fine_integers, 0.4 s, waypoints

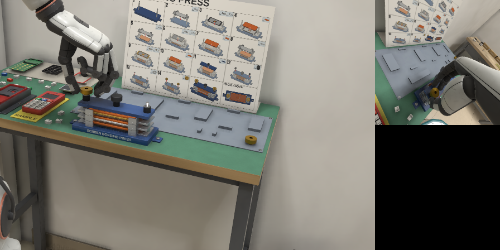R 548 70 101, -2 1 -100, 49 -87 -2, 32, tips 22 40 177, 34 93 178, 9 93 178, -14 57 94, -30 55 84. Base. Camera -388 -464 523, 87 25 -43, 32 -94 9
54771,7021,10113,-30286,-7859,232,3199,2179,3993,17659,3382,9338,17754,879,9307,17836,-1389,5702,9361,-3026,5525,8434,0,0,0

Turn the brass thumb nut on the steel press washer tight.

54721,7016,10346,-25942,-17629,-80,3209,2226,4043,17602,3381,9323,17751,880,9300,17839,-1397,5779,9381,-2994,5525,8389,-11,24,1
